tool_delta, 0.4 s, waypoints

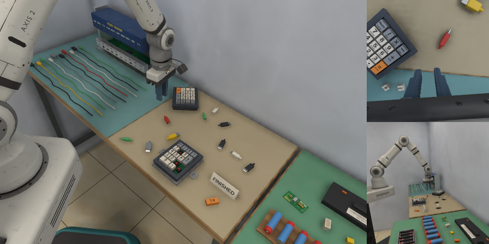R -55 585 746, 0 100 -1, -52 -1 -86, 22. Base. Camera 1479, 3 69 72, 100 -4 0

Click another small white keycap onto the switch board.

R440429524501499494500 B500500500
